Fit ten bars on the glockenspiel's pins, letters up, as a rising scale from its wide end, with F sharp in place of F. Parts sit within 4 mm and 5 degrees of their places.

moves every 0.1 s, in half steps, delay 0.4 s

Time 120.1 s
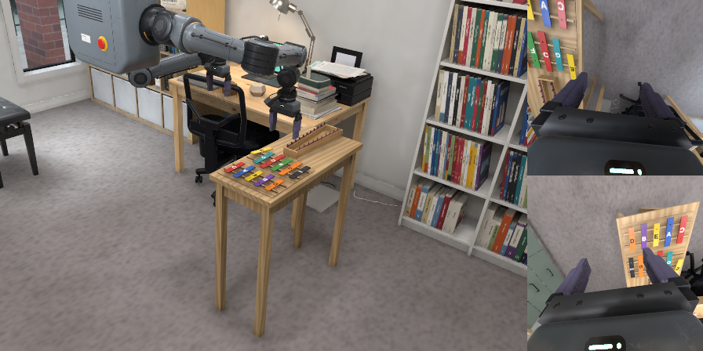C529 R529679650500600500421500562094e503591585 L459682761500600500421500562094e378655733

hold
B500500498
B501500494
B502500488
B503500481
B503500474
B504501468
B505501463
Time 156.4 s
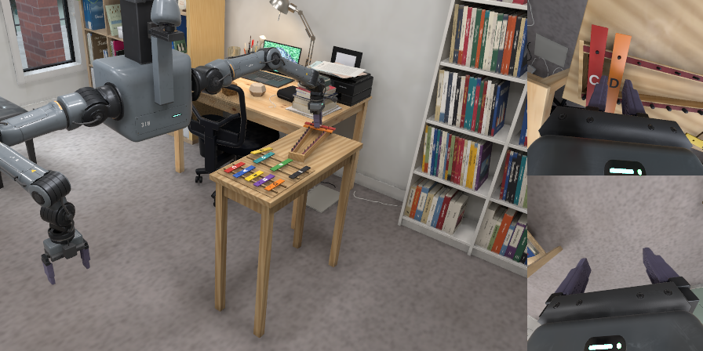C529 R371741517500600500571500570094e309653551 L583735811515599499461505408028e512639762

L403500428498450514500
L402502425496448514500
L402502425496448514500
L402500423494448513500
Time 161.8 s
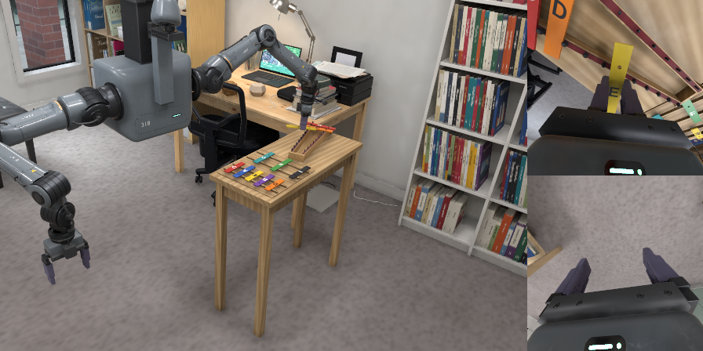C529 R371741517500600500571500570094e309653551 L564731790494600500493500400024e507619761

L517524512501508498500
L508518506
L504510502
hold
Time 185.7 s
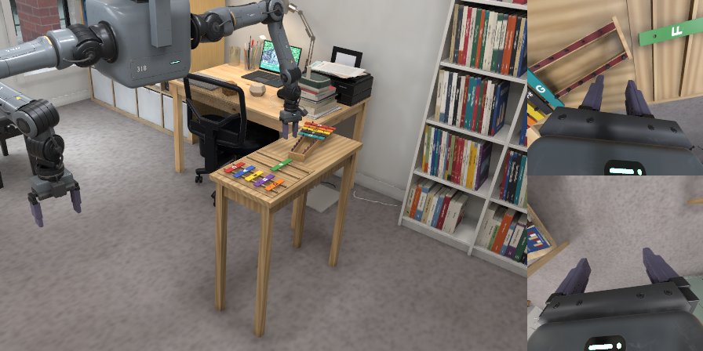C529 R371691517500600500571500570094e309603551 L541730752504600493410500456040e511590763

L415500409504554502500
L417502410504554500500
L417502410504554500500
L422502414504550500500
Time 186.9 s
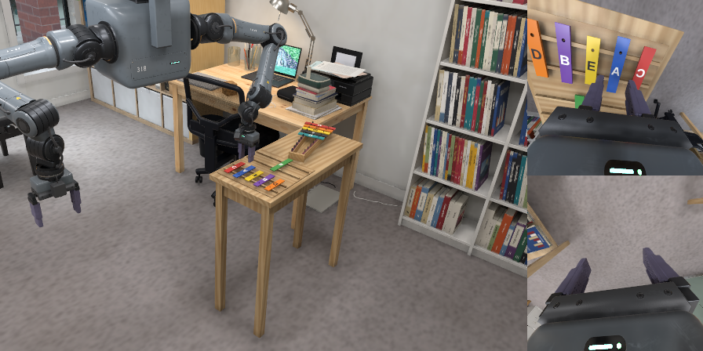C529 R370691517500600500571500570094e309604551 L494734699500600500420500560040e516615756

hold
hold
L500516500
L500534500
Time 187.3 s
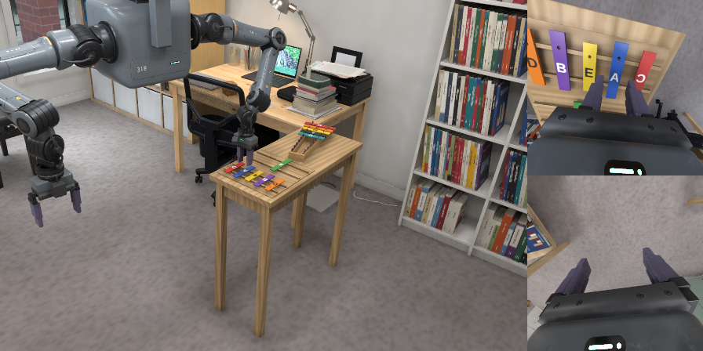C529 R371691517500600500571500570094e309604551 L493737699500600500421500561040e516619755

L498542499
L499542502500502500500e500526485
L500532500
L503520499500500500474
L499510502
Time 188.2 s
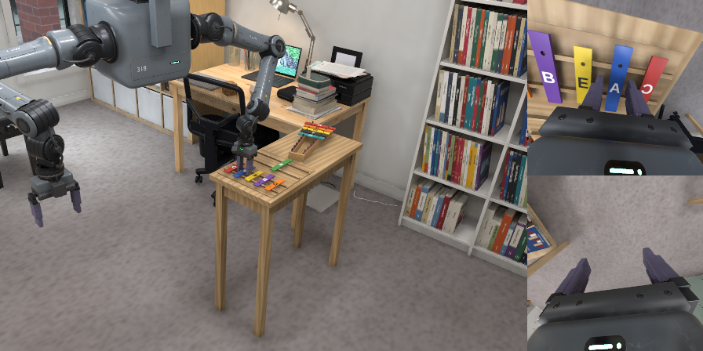C529 R371691517500600500571500570094e309604551 L493748699500600500421500562040e516626751

hold
hold
L500498500
L500486500
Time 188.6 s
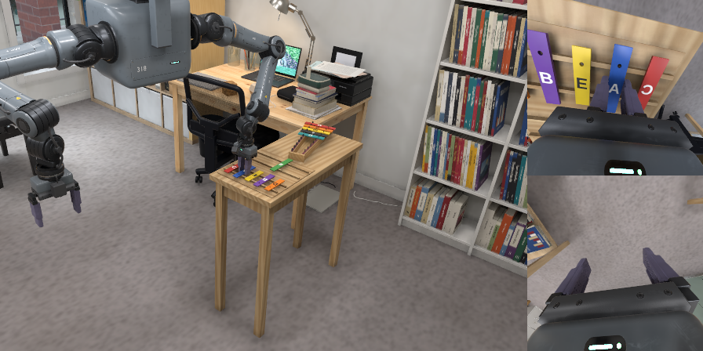C529 R371691517500600500571500570094e309604551 L493748699500600500421500562024e516626751

L502470501
L503452503500498500500
L508440508500496500500
L523440523500486500500
L540450539500472500500
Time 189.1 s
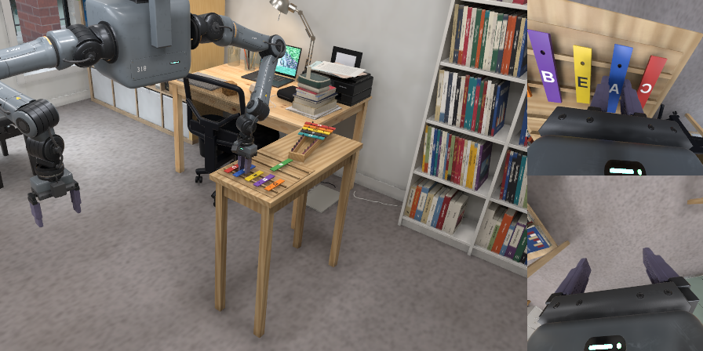C529 R370691517500600500571500570094e309604551 L493746699500600500421500562024e516625752

L559472560500458500500
L574490576500450500500
L583496586500444500500
L586498589500442500500
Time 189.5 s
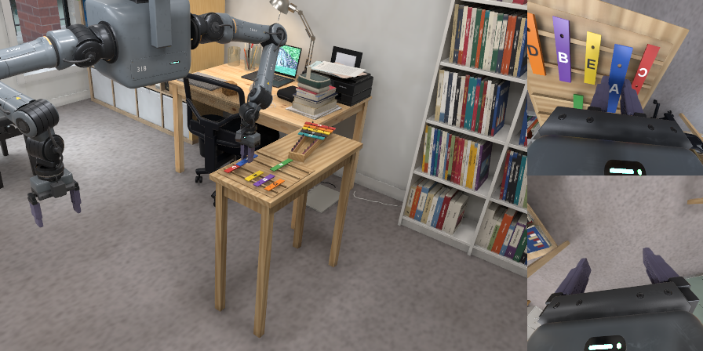C529 R370691517500600500571500570094e309604551 L496734702500600500417500555024e516615756

L587500590500442500500
L586500587500442500500
L586500587500442500500
L586500587500442500500
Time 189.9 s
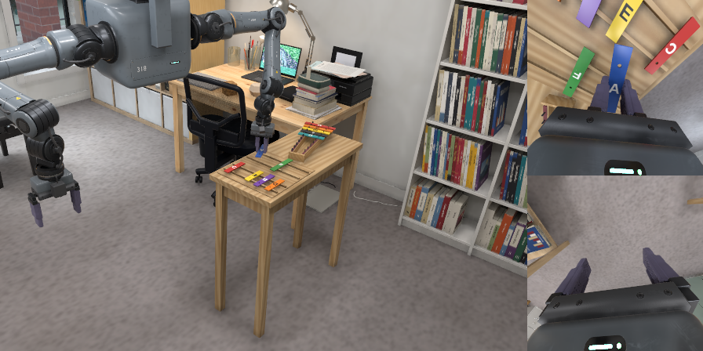C529 R371691517500600500571500570094e309604551 L513731720500600500402500518024e514599761

L586500589501442498500
L586500589501442498500
L585500587500442500500
L585498587500442500500
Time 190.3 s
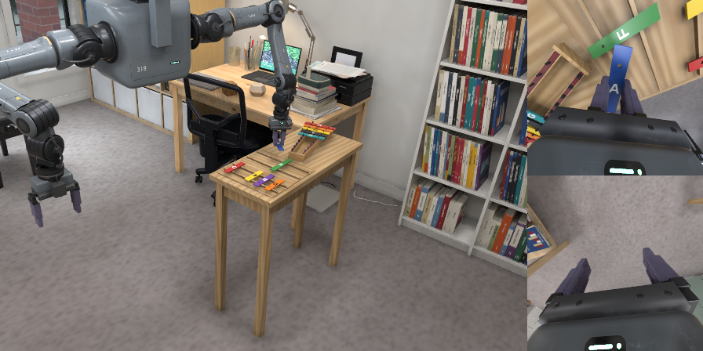C529 R371691517500600500571500570094e309604551 L532731739500600500404500474024e513593762

L584498584501444498500
L579500580501448498500
L564508564501456498500
L548514549501468498500
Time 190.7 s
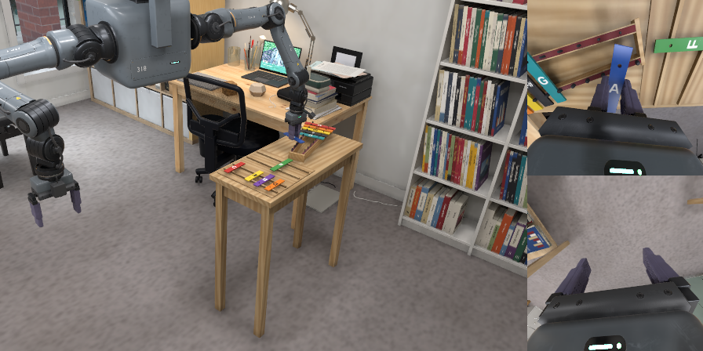C529 R371691517500600500571500570094e309604551 L551731759500600500425499434024e513595762

L530520531502480501500
L515524515502490501500
L505518504
L499510502
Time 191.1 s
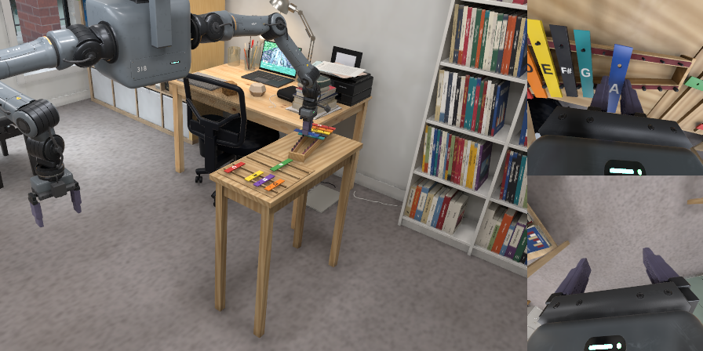C529 R371691518500600500571500570094e309604551 L566732775500600499454500411024e515605759

hold
hold
L500500500
hold
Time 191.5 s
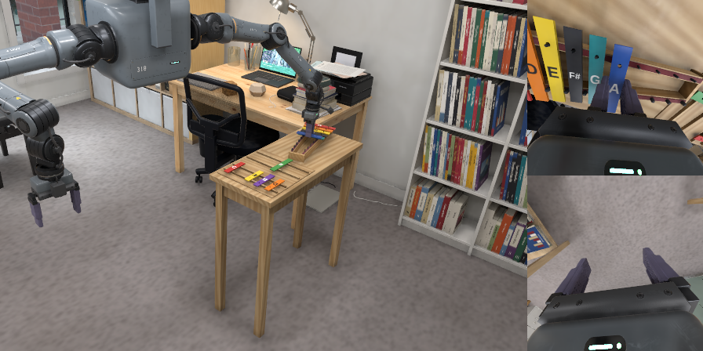C529 R370691517500600500571500570094e309604551 L569736778500600500460500408024e516614756

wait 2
L500502500
L502504501500498500500
L502506501
L500508500
L500510500
L500510500
L500508500
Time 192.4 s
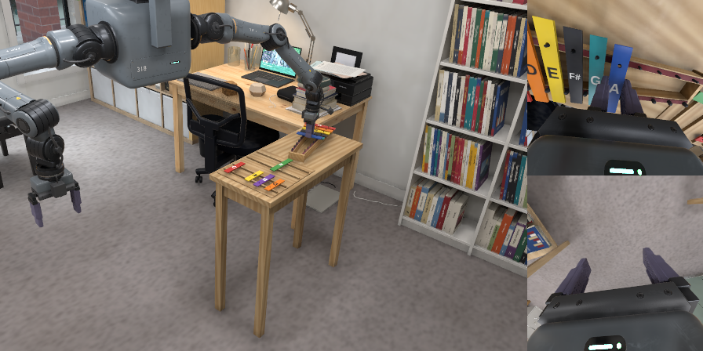C529 R371691517500600500571500570094e309604551 L569737779500600500461500408024e516615756

L500508500
L500508500
L500508500
hold
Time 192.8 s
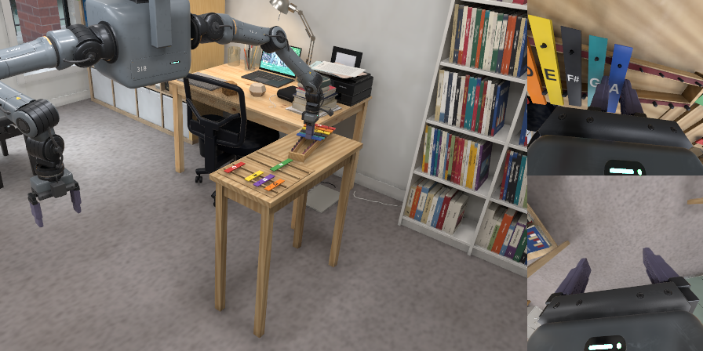C529 R371691517500600500571500570094e309604551 L569739779500600500461500408024e516618755

hold
hold
L500500500500500500510
L500500500500500500504
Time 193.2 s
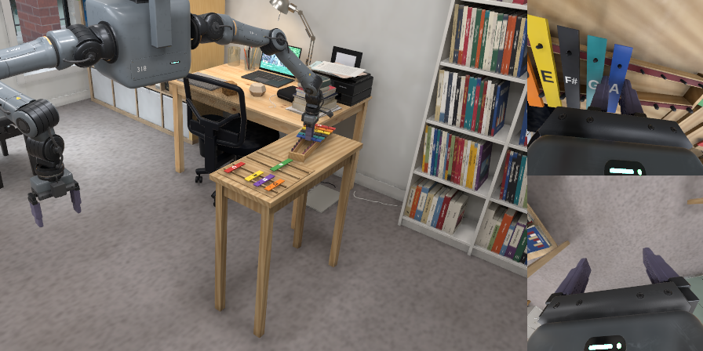C529 R371691517500600500571500570094e309604551 L569741779500600500461500408024e516620754

L500494500
L500482500
L502468501500502500500
L499458497
L490458483500508500512
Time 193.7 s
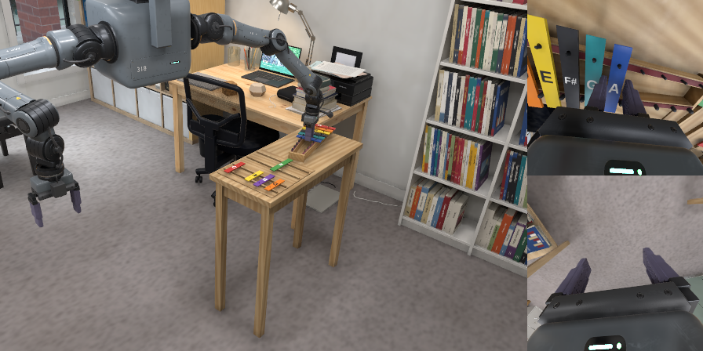C529 R370691517500600500571500570094e309604551 L569741778500600500461500408033e516620754

L478466464500520500500
L466480442500532500500
L454492419500544500500
L447498405497550501500
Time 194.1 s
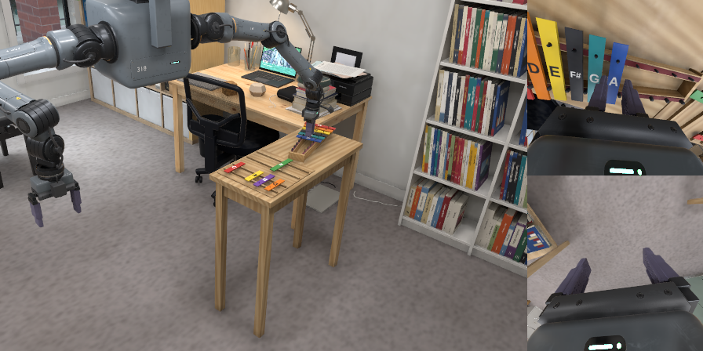C529 R371691517500600500571500570094e309604551 L569734778500600500459500409028e516613757

L442500401499552502500
L442500401500554500500
L442500401500554500500
L442502401499554502500
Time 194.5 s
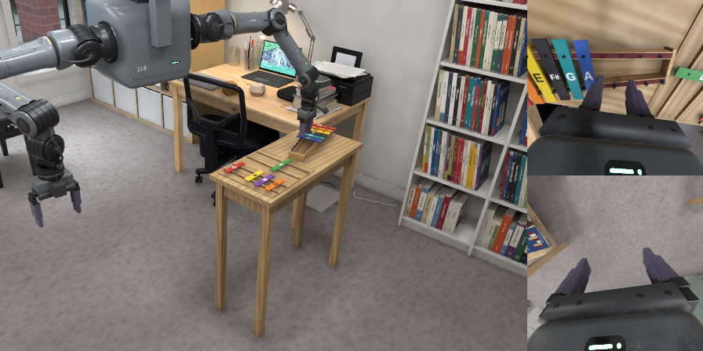C529 R371691517500600500571500570094e309604551 L561730763500600500436501423040e514600760

L443502399499554502500
L441500398500554500500
L441500400500554500500
L442500401499554502500
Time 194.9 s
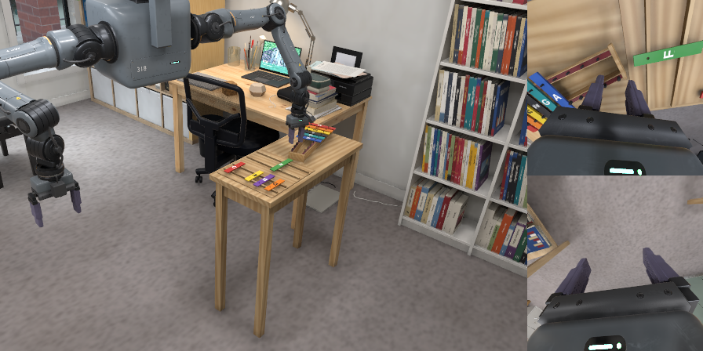C529 R371691517500600500571500570094e309603551 L548730741500600501410501456040e514596761

L443500399499554502500
L442500401500554500500
L442502401500554500500e518554469
L445504405500552500500e520558459
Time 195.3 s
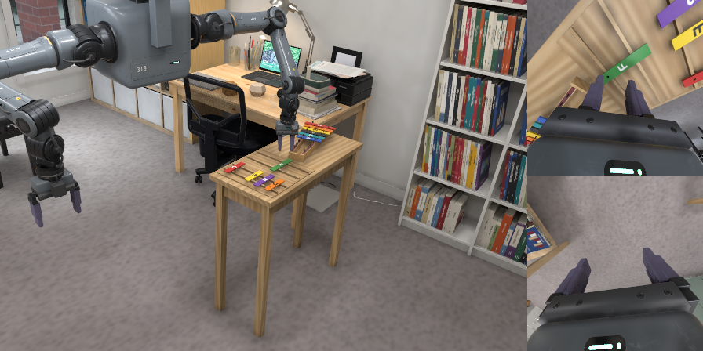C529 R370691517500600500571500570094e309603551 L535730719501600500400501497040e515599760

L454506410500548500500e516564459
L458516432501538503500e512558462
L470526454500526500500e506548466
L484528471500514500500
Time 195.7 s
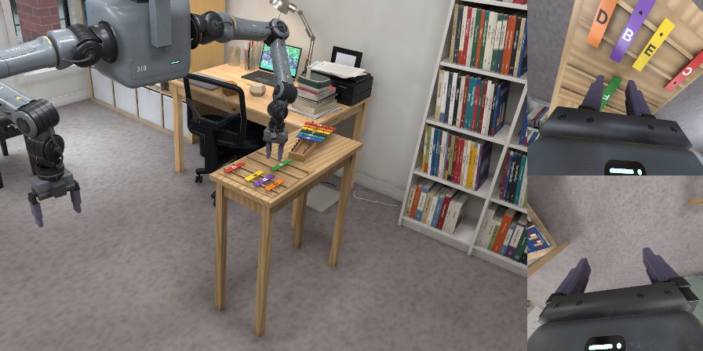C529 R370691518500600500571500570094e309603551 L523730696500600500407500538040e518611755

L492526488500506500500
L499516497500502500500
hold
hold
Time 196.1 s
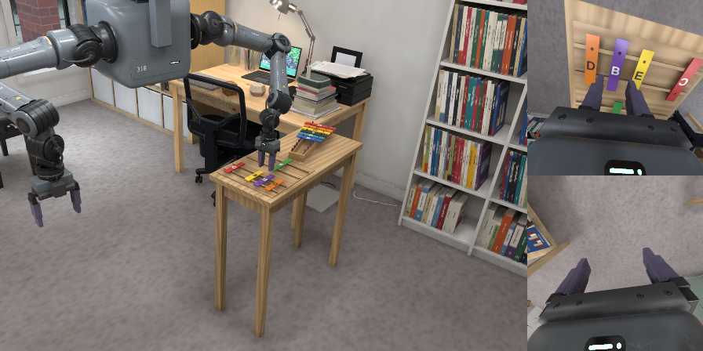C529 R371691517500600500571500570094e309603551 L515734683500600500420500560040e521623746

L500500500
hold
hold
L500516500
L500534500
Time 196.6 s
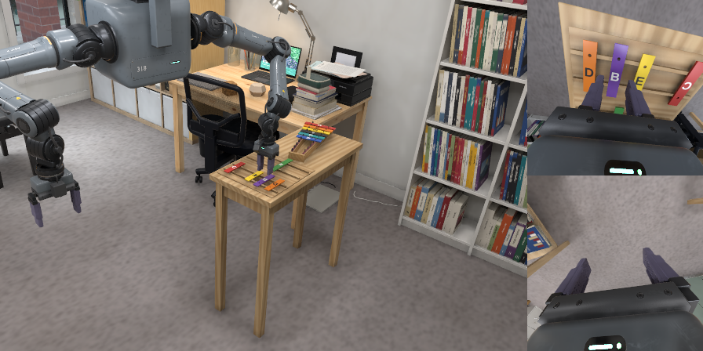C529 R371691517500600500571500570094e309603551 L515737682500600500421500562040e521626744

L497544501
L500544500
L500532500
L500518500500500500474
L502508501
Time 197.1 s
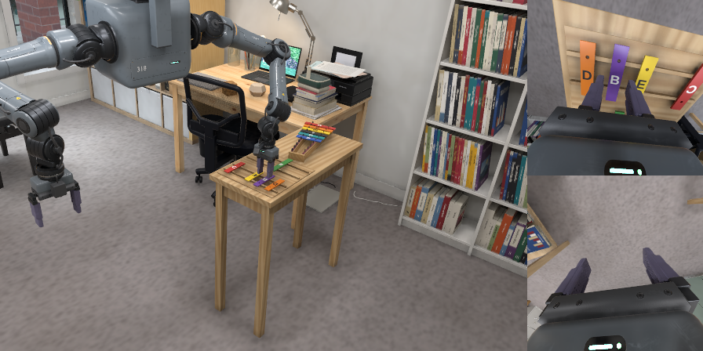C529 R371691517500600500571500570094e309603551 L515742682500600500421500561040e520628743

hold
hold
hold
hold
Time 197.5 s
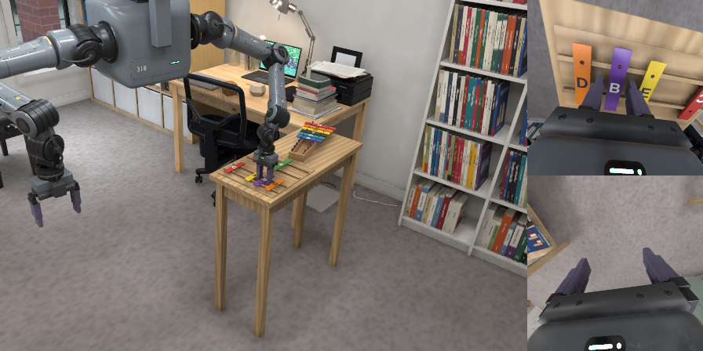C529 R371691517500600500571500570094e309603551 L515748682500600500421500561040e520632741

L500498500
L500486500
L500470500
L503452503500498500500
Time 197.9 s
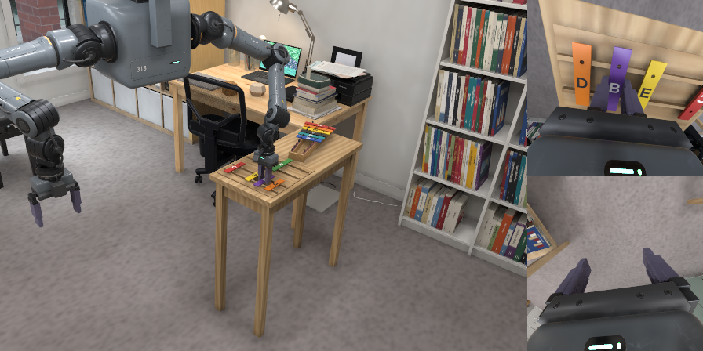C529 R371691517500600500571500570094e309603551 L515748682500600500421500561024e519632741

L505440509500494500500
L518442529500484500500
L532452553500470500500
L547470579500454500500
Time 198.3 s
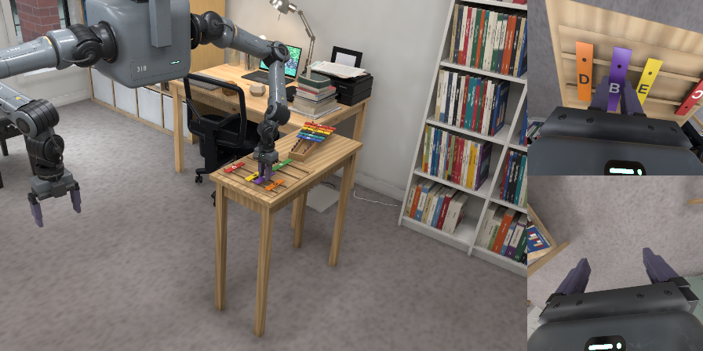C529 R371691517500600500571500570094e309603551 L515744682500600500421500561024e520631742

L558488597500442500500
L564498608500436500500
L565500611500434500500
L565500611500434500500
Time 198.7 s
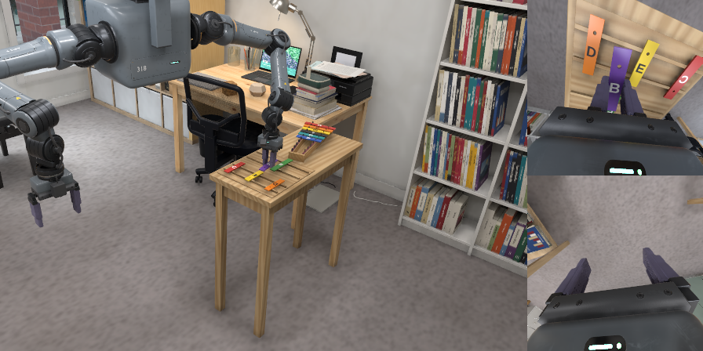C529 R371691517500600500571500570094e309603551 L520732690500600500411500546024e520620749

L567500612498434499500
L567500612498434499500
L565498611500434500500
L565498611500434500500
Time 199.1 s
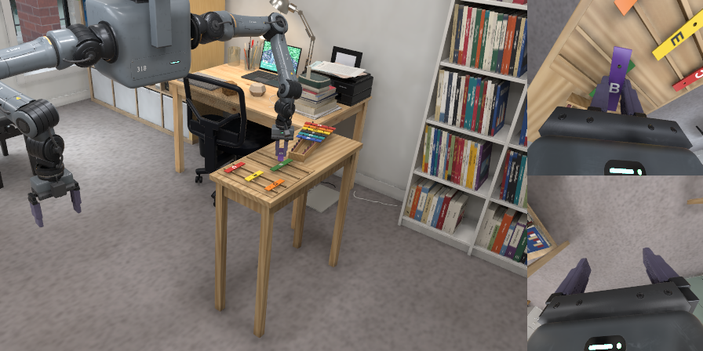C529 R371691517500600500571500570094e309603551 L534731714500600500400500498024e516605758

L565500613501434498500
L564500608503436499500
L559502600502440501500
L549506582500450500500
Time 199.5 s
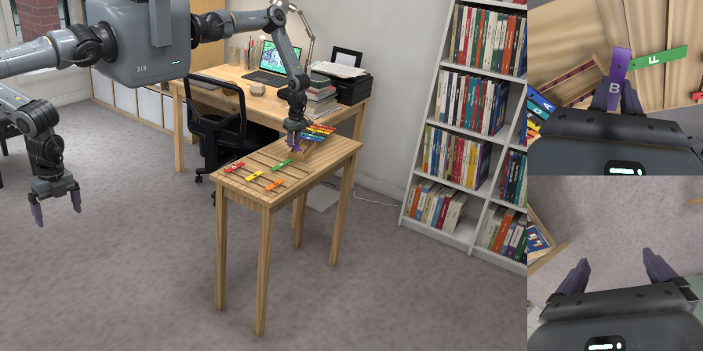C529 R371691517500600500571500570094e309603551 L548731739500600499414499449024e514598760

L536514563501462498500
L521522537501478498500
L510524517500490500500
L504518506
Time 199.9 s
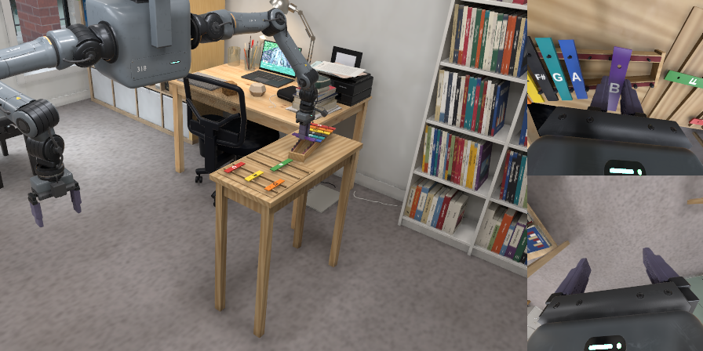C529 R371691517500600500571500570094e309603551 L561732763500600500447500415024e515601760

L502510501
hold
hold
hold
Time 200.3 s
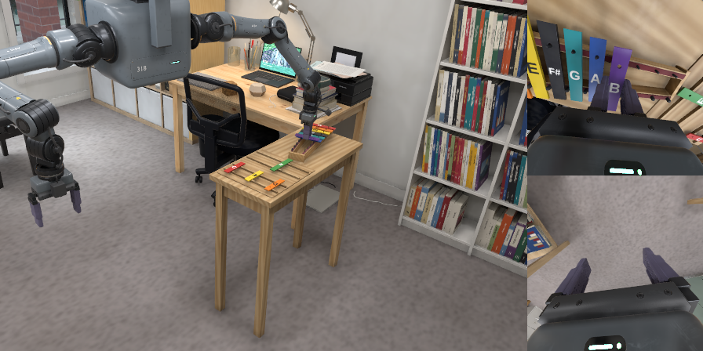C529 R371691517500600500571500570094e309603551 L565736770500600499460499408024e515608758

L500500500
L500502500
L500506500
L500510500
L500510500
L500508500
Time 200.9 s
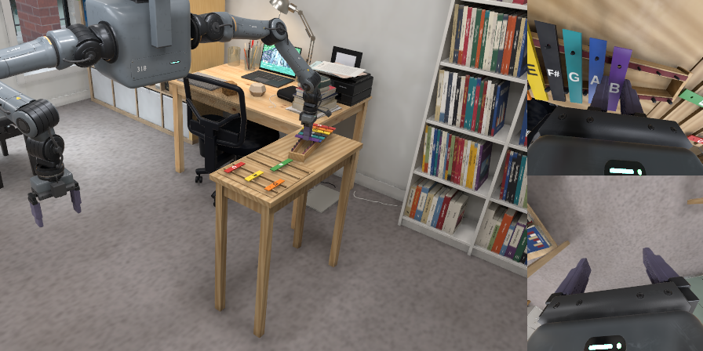C529 R371691517500600500571500570094e309603551 L566737770500600500460500408024e516610758

L500508500
L500510500
L500510500
L499508502
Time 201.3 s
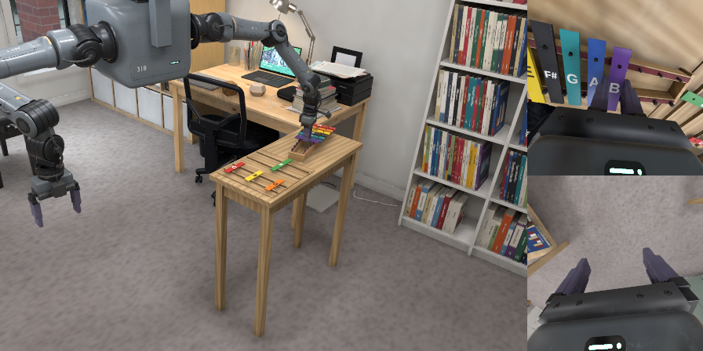C529 R371691517500600500571500570094e309603551 L566739770500600500460500408024e516612757

hold
hold
hold
L500500500500500500510
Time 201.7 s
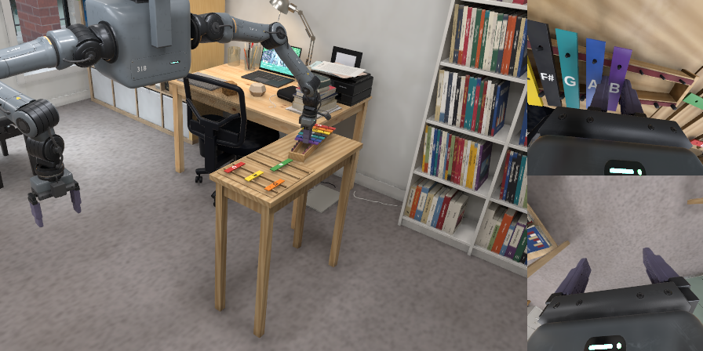C529 R371691517500600500571500570094e309603551 L566741770500600500460500408024e516614756

L500500500500500500504
L500494500
L500484500
L500470500500498500500
L497456497
L484456487500492500512
L465466474500484500500
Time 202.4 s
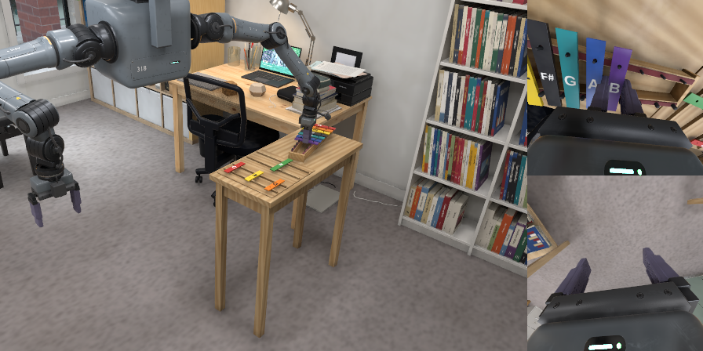C529 R370691517500600500571500570094e309603551 L565740770500600500460500408024e516614756

L442480458500474500500
L421492442500466500500
L407500432499460502500e486460513
L403502428499456502500e486470512
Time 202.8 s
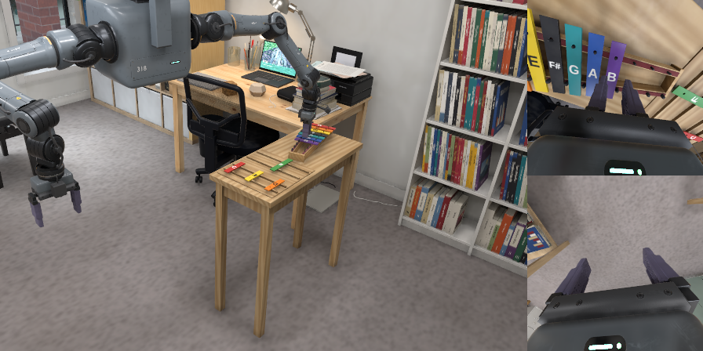C529 R371691518500600500571500570094e309603551 L563732768500600500465500406028e515604759

L402500425500456500500e491476507
L401500427500456500500e493486506
L400500429497454501500e493494506
L401502427497456501500
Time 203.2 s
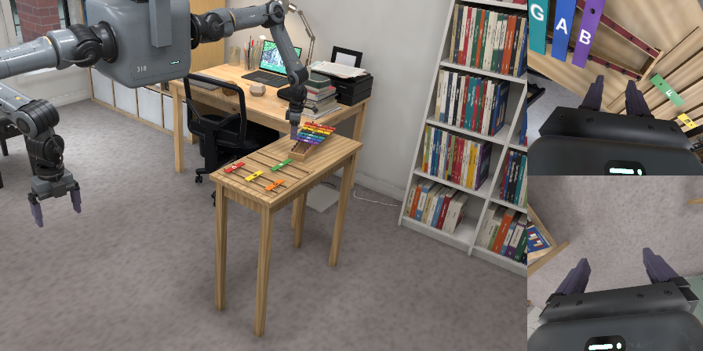C529 R371691517500600500571500570094e309603551 L545730755500600500491500400040e512593762

L401502427500456500500
L401500427500456500500
L401500427499456502500
L401502427499456502500
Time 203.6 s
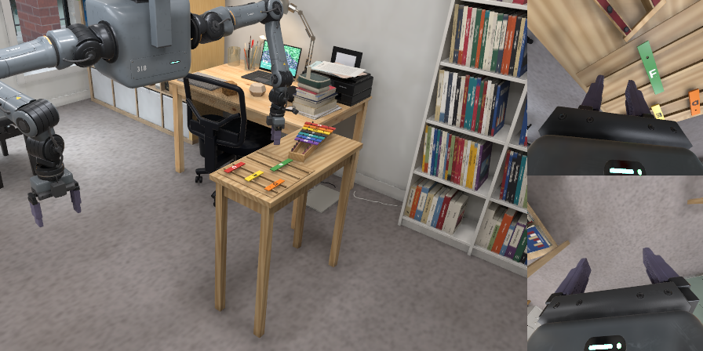C529 R371691517500600500571500570094e309603551 L524730738500600500526500403040e511590764

L407504432500458500500
L416506438500462500500
L431514448500470500500
L450526463500478500500
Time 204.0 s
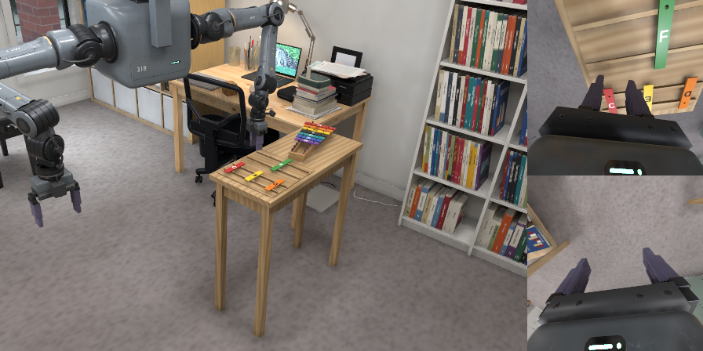C529 R371691518500600500571500570094e309604551 L502730722500600500556500417040e512595763

L472528479499486502500
L489524491
L496516498
L500508500500500500500
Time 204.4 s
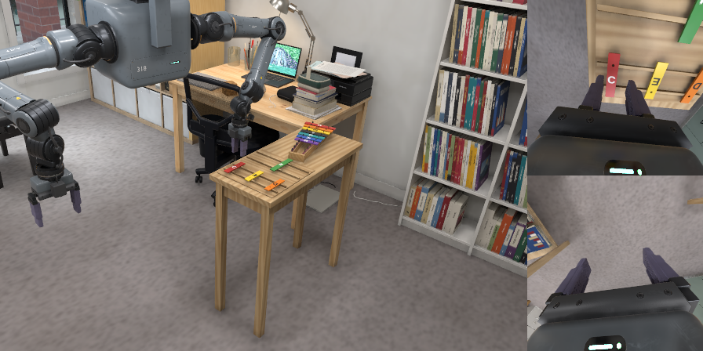C529 R371691517500600500571500570094e309603551 L485732709501600500576500435040e515608759

L500502500
hold
hold
hold
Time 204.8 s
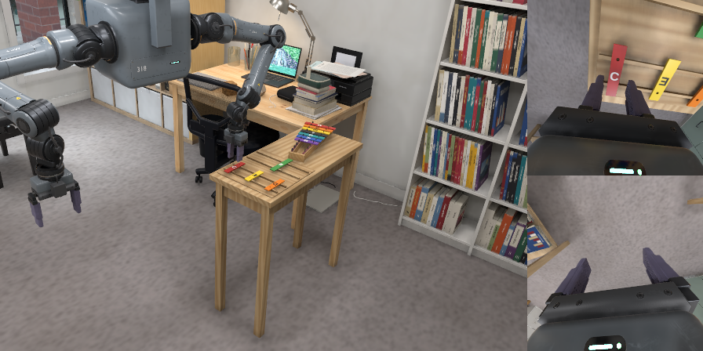C529 R371691517500600500571500571094e309604551 L482737707500600500579500438040e515615757

L500516500
L500534500
L498544499
L500544500
L502532501
L502518501500500500474
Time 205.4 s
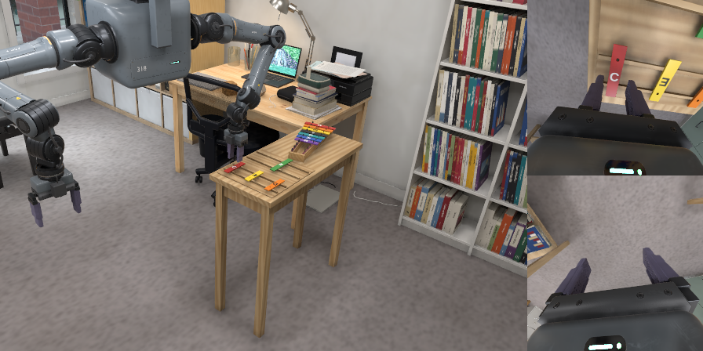C529 R371691518500600500571500570094e309604551 L482738707500600500579500438040e515617757

L500508500
hold
hold
hold
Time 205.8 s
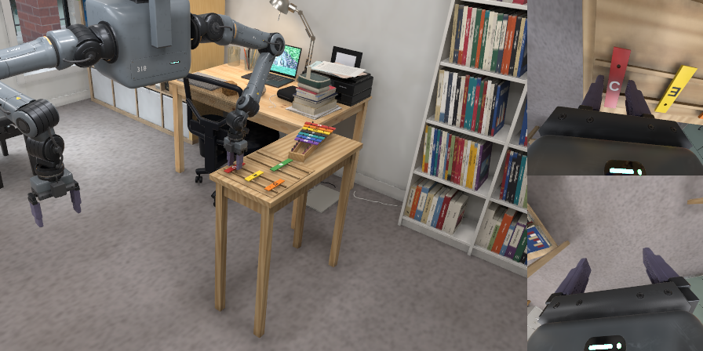C529 R371691517500600500571500570094e309604551 L482747707500600500579500438040e515623754

hold
hold
hold
L500498500
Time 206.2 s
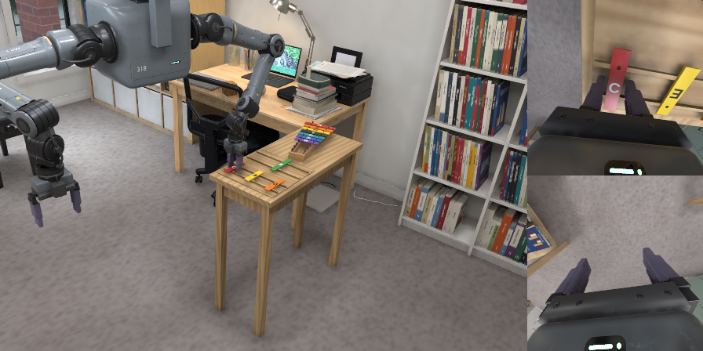C529 R371691517500600500571500570094e309604551 L482748707500600500579500438031e514624754

L500486500
L502470501
L504452502
L508440506500504500500
L527442518500514500500
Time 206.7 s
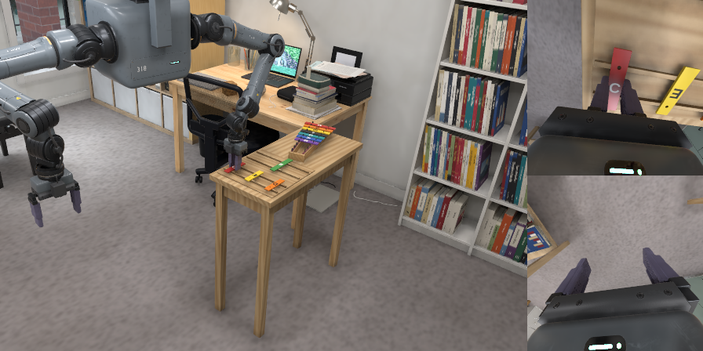C529 R371691517500600500571500570094e309604551 L482748707500600500579500438024e514624754

L547452531500522500500
L571470548500532500500
L589488560500542500500
L600498567500546500500
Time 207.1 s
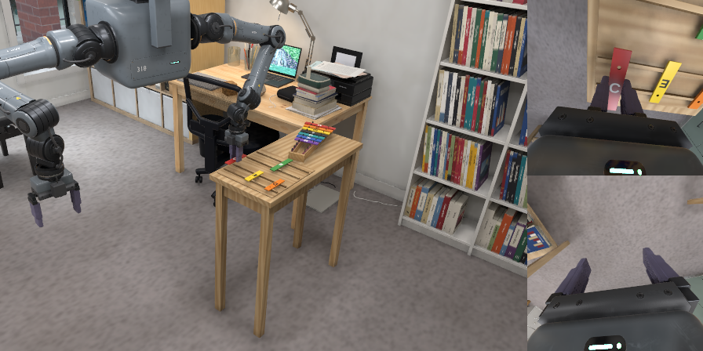C529 R370691517500600500571500570094e309604551 L484737708500600500577500436024e515616757

L603500569500548500500
L603500569500548500500
L603498569501548498500e490482509
L603498570501548498500
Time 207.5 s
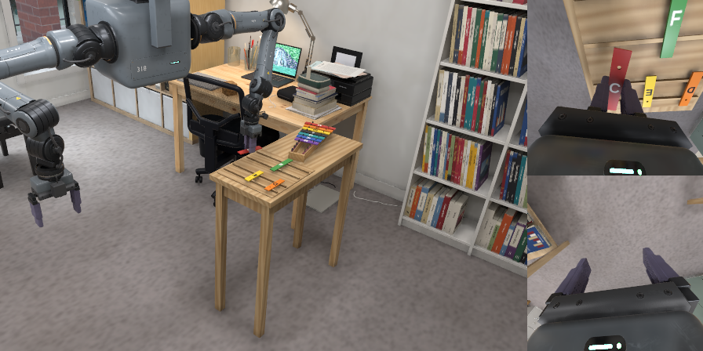C529 R371691517500600500571500570094e309604551 L500731720500600500557500418024e513600761

L601500568500548500500
L603500570500548500500
L601500568501548498500
L599500564501546498500
